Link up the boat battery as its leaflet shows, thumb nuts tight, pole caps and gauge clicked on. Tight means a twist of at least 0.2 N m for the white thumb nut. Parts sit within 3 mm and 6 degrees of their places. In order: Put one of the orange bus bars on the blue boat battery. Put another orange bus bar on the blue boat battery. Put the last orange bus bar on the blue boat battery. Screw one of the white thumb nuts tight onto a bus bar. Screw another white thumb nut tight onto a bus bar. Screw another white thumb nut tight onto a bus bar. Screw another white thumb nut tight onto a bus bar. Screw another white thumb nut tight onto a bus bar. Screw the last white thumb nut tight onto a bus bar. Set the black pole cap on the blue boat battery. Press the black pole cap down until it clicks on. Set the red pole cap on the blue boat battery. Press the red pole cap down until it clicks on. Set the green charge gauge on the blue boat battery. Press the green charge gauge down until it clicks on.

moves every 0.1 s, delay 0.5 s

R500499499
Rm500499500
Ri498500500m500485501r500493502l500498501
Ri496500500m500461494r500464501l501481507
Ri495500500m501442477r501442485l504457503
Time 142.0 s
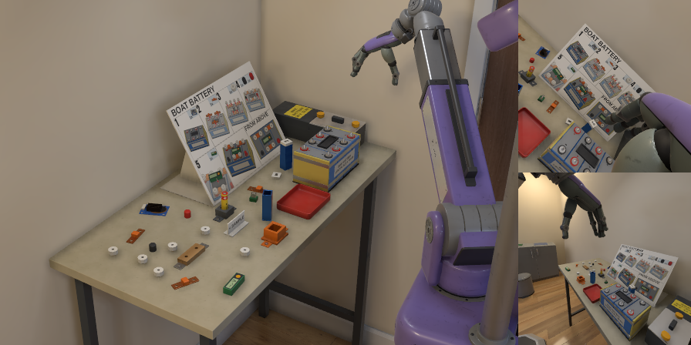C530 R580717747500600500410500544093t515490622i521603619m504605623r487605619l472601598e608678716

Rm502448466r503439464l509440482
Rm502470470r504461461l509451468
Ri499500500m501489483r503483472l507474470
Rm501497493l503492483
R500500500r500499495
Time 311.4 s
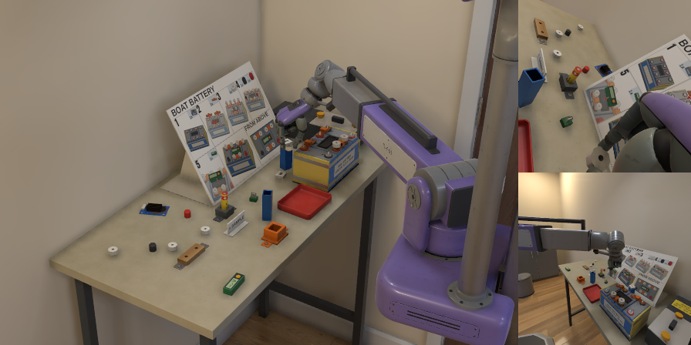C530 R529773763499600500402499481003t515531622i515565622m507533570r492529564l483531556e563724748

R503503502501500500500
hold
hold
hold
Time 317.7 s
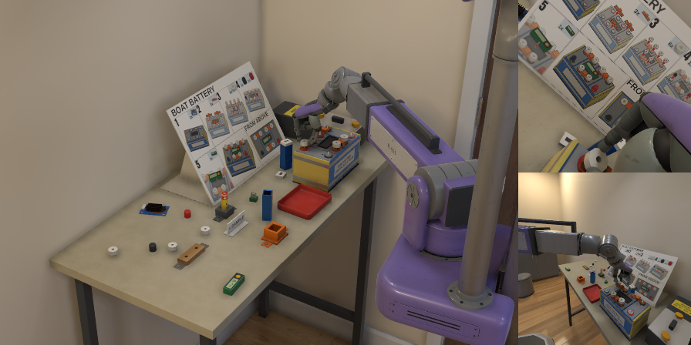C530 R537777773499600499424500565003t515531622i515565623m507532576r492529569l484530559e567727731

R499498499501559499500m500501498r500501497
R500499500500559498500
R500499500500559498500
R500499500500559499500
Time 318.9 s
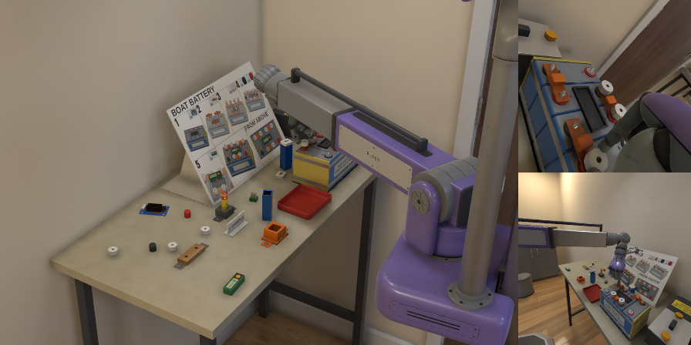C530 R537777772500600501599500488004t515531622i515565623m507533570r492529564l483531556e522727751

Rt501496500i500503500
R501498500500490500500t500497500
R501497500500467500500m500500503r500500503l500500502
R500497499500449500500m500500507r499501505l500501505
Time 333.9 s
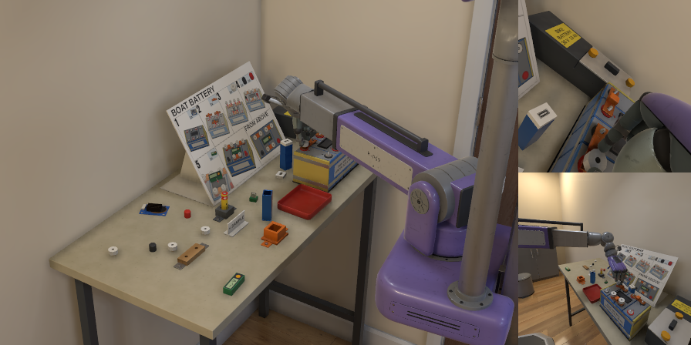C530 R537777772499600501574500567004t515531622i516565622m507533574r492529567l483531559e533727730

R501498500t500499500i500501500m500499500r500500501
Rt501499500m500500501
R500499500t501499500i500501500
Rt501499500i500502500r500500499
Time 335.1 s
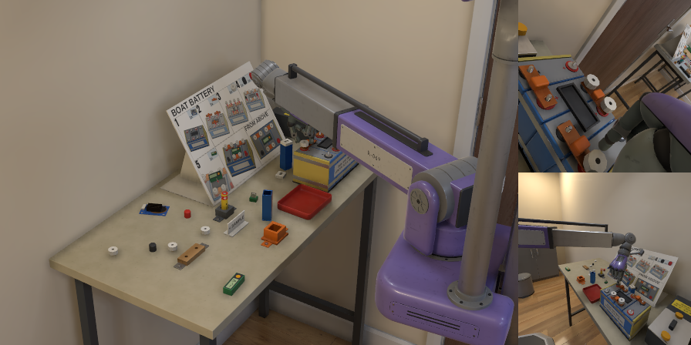C530 R537777773500600500600500493009t515527622i516568623m507533576r492529569l483531561e522727750

R501499499501442500500m500502507r500501502l500501502
R501499500502442501500l500500504
R501498500501443501500
R501498500501444501500
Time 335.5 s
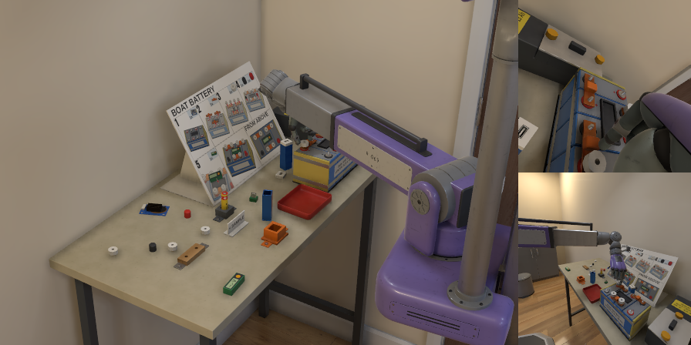C530 R537777773501600499572500569011t515526622i516569623m507534580r491531576l482532567e533726730

R501499500501445502500
R501499500500445502500
R501499500500445501500
R501499500500443501500
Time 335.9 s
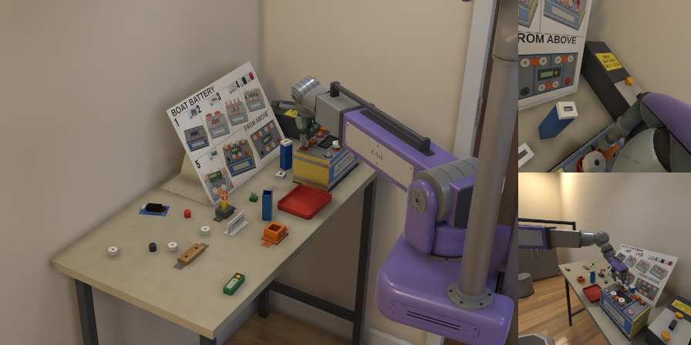C530 R537776773501600500495500600012t515526622i515569623m507536587r491532578l482532570e553726723

R501499500499443501500
R500499500499443501500
R500499500499443501500
R500499500498443500500i499499500
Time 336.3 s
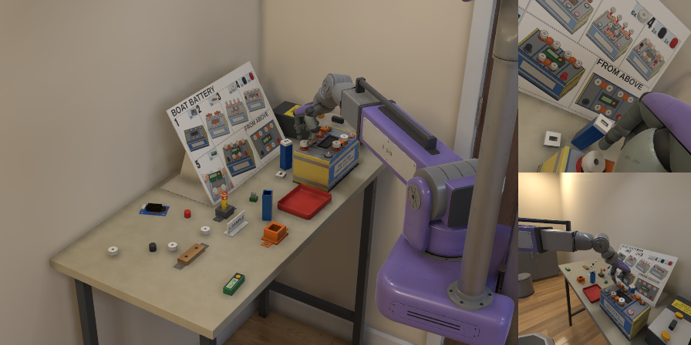C530 R537777773501600501423500563012t515526622i515569623m507536587r491532578l482532570e568726734

R500500500498443500500t500504500i500494499
R500502500499442500500t500505500i500493499
R500501500499455500500i501495499
R500500500499475499500t500504500i500503500
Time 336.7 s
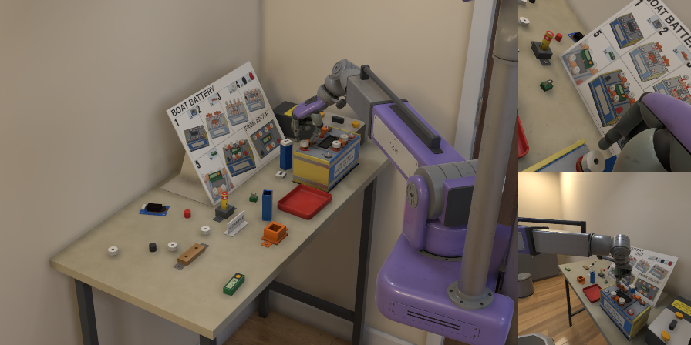C530 R537777772500600501401500483012t515526622i515569623m507536587r491532578l482532570e570726756

R501500499499489499500t500503499i500499500
R501500499500495500500t501507498i501493499m500499497r500499497l501500498
R500500499500513500500t501511496i502486497m500498496r500499496l502499496
R500500500500538500500t501509497i502489498m500498496r500499496
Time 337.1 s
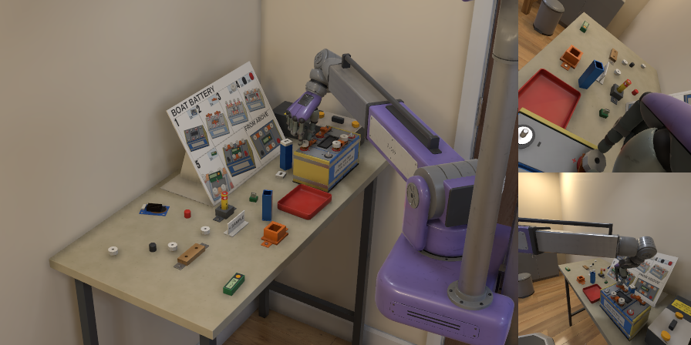C530 R537777773499600500442500419007t515529622i515565623m507536587r491532578l482532570e558727773

R501500500500554500500t501511497i502489498m500498496r500499496l502499496
R501500499500558501500t502511496m500498496r500499496l501499496
R501500499500559501500t502512496i501487497m500498496r500499496l501499496
R500500499501558501500m500499496r500499496l501499496
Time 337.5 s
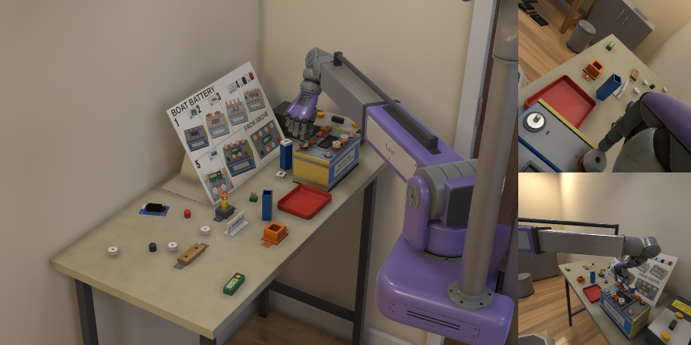C530 R537777773500600500444500417005t515531622i515565622m507536585r492531576l482532568e557727774

R500500500501560500500t503506499i500494499m500499496r500499496l501500497
R500500500501559501500
R500500500502559501500m500500498r500500497l500501501
R500500500502558500500
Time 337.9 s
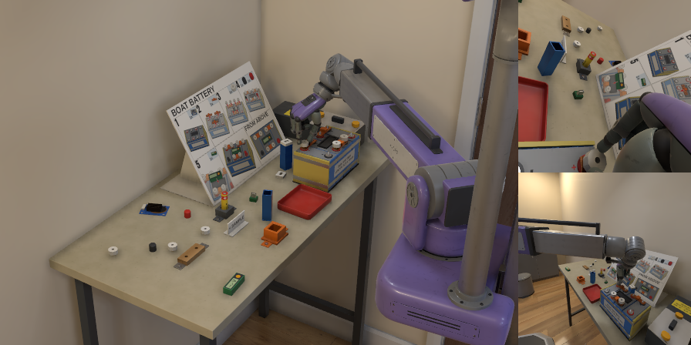C530 R537777773500600499401500485003t514532621i516564623m507533580r492530572l483530563e570727757

R500500500502557500500t502507498i500495499m500501501r500501499l500501503
R500500500502556500500
R500500500501556499500
R499500500501558499500
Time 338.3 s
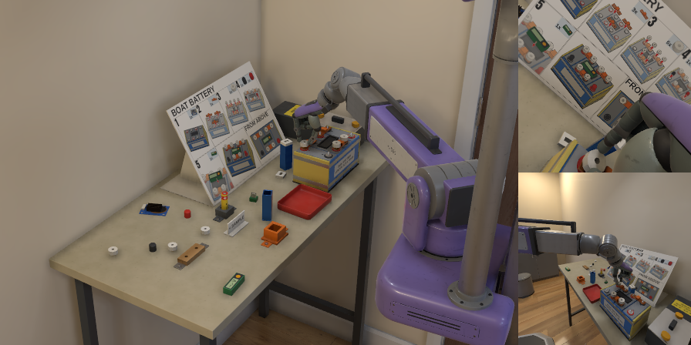C530 R537777773500600499426500567003t515530622i516564622m507532576r492529569l484530560e568727733

R499500500501559499500
R499500500500559499500
R499500500500559499500
R500500500500560499500
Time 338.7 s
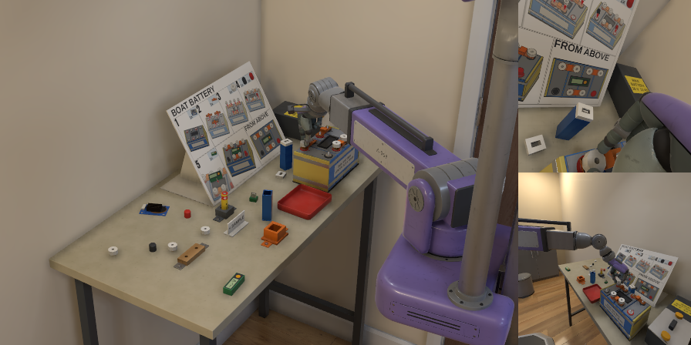C530 R537777773500600500500500600004t515530622i515564622m507533577r492530569l483531561e552727723

R500500500500559499500
R499501500499559499500
R500500501499548500500t502504499i500497500r500500499l500500501
R500499501499525500500t500501500i500499500r500500499l500500501
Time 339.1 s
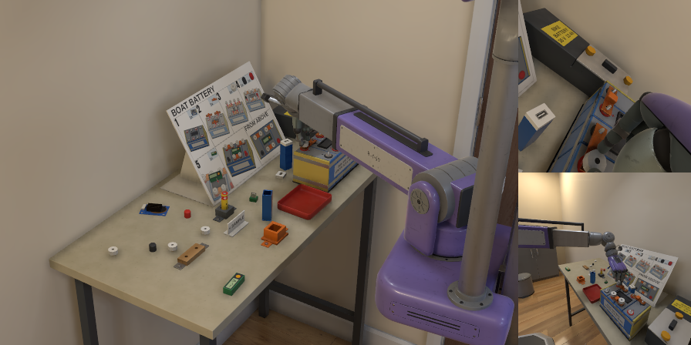C530 R537777773500600500577500563003t514531622i515564622m507533577r492530570l483531561e532727731

R500498500t500499500i500499500r499500500l501500500
Rt500498500i500501500r499500500l501500500
Rr501500500
Rt501498500i500501500r501500500
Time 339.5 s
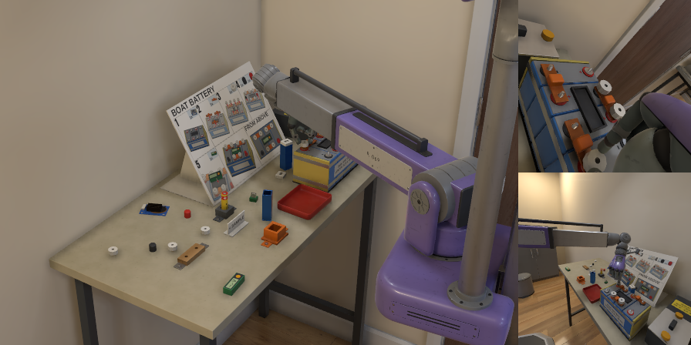C530 R537777773500600501599500488003t514531622i515565623m507533577r492530570l483531561e522727751

Rt500496500i499504500
R500499499500496500500t500497500
R500498499500477500500i500503500
R501497499500456499500t501499500m500501503r499500503l499500502
R502497499501446499500m500501505r499500504l499501505
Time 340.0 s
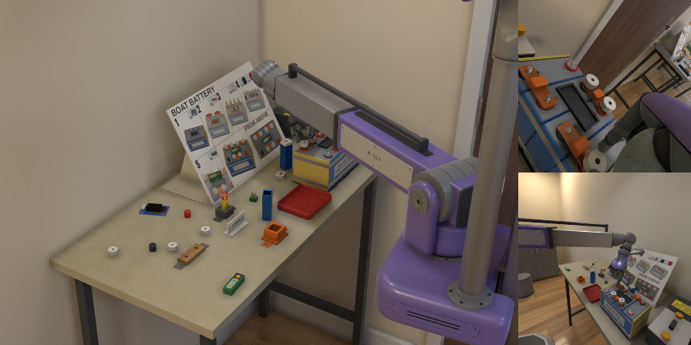C530 R537777773500600500598500481006t514529622i515566623m507533577r493530570l483531561e522727753

R501498499501444500500m500501506r499500505l499501505
R501499499501444500500m499501505r500501503
R501499499501444500500r500501503l500501502
R501499499501444501500m500501503l500501504
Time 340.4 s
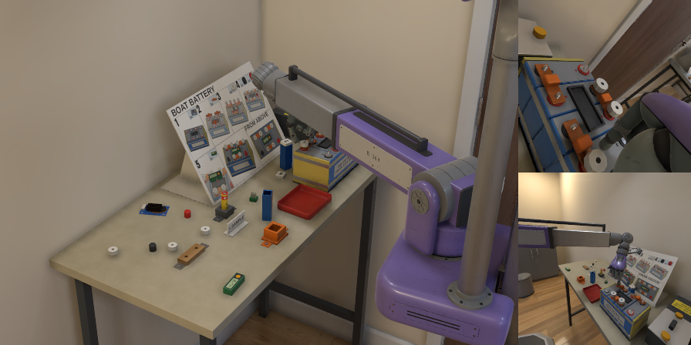C530 R537777773501600499599500515011t514526622i515569623m507534578r492530571l483531562e523726744

R501498499501444501500m500501503r499501502
R501498500501445501500m500501502l500500503
R501498500501445501500
R501499500501445501500
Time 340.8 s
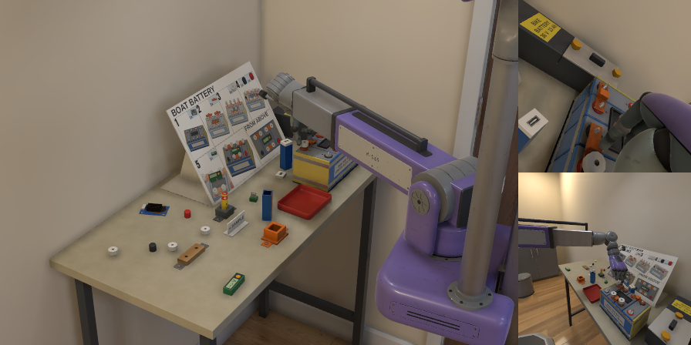C530 R537777773501600500556500583012t515526622i515570623m506535584r492531576l482532567e537726726

R501499500500444501500
R501499500500444502500
R501499500499444502500
R501499500499445501500
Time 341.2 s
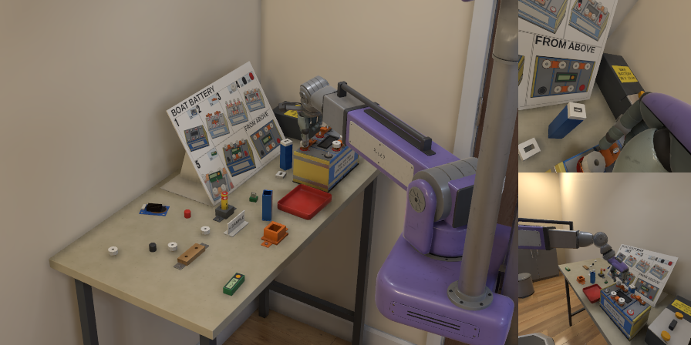C530 R537777773501600500476500597013t515526622i515570623m506536587r491532578l482532570e557726724

R501499501499444501500
R501499500499445501500
R500499500499444500500t500501500
R500500500499444500500t500504500i500497500
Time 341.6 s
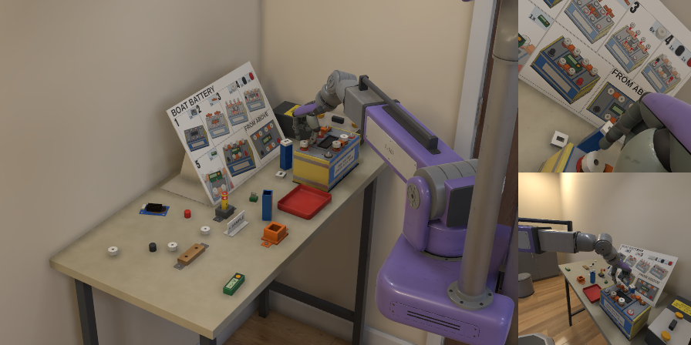C530 R537777772501600500412500548013t515526622i515570623m506536587r491532578l482532570e570726738

R500502500499447500500
R500501500499464500500t500504500i500496500
R500500500499482499500t500504500i500495499
R501500499499493499500i500498500
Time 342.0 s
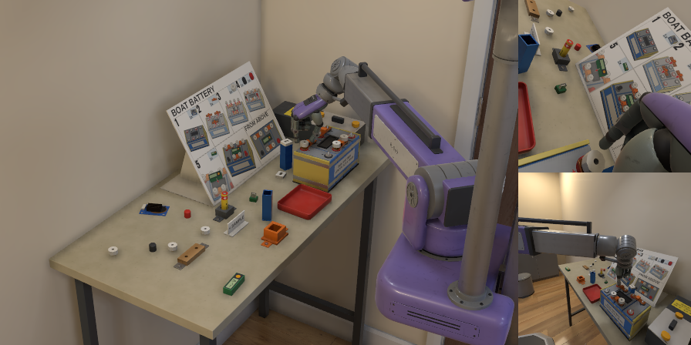C530 R537777772500600501405500467012t515526622i515570623m506536587r491532578l482532570e568726760

R500500499499500500500t500502499i500496499
R500500499500522500500t501506498i501492499m500499497r501499497l501500498
R501500499500544500500m500498496r501499496l501499497
R501500499500554501500m500498496l501499496
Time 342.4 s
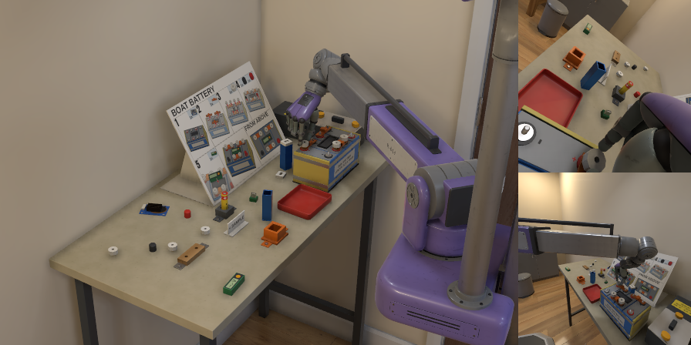C530 R537777773500600500436500423007t515530622i515567623m506536587r491532578l482532570e559727772

R501500499500558501500m500498496r500499496l501499496
R501500499500558501500m500499496r500499496
R501500499501557501500i501495499r500499496l501500498
R500499499501556500500
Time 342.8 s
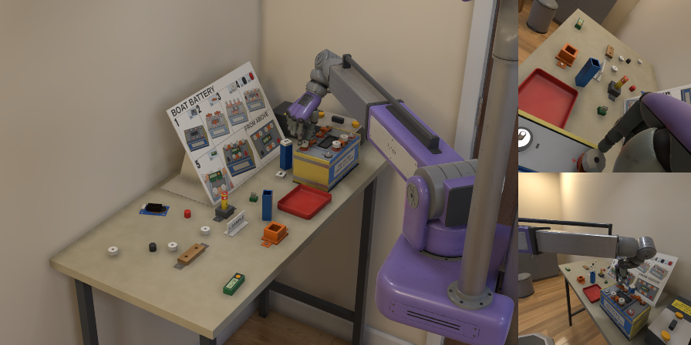C530 R537777773501600500417500445005t514531621i515565623m506535584r492531577l482532568e564727767

R500499499501557500500t503507498m500500498r500500497
R500499499502557500500
R500499499502555500500
R500499499502554500500
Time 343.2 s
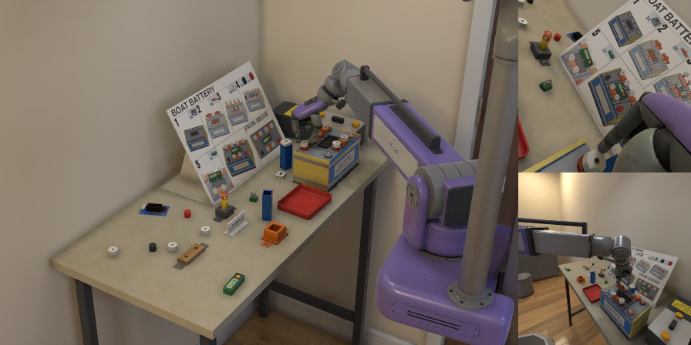C530 R537777773500600499404500526004t514530621i515564623m506533580r492530572l483531564e571727745

R499500500502554500500
R499500500501555500500i500493499
R499500500501556500500
R499500500500558499500
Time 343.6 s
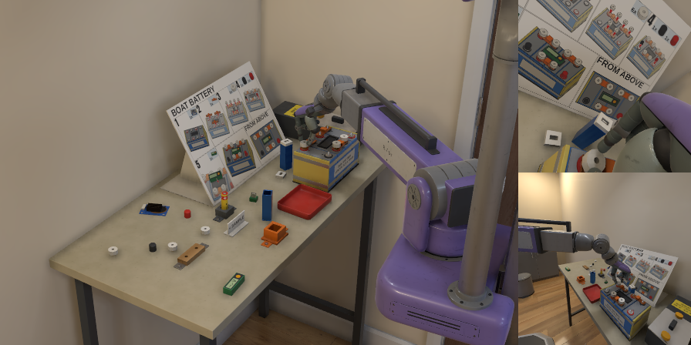C530 R537777773500600499455501589004t514531621i516565623m506533578r492530571l483531563e562727727

R499500500500557499500
R499500500500557499500t504507498
R499500500500557499500
R499500501500557499500
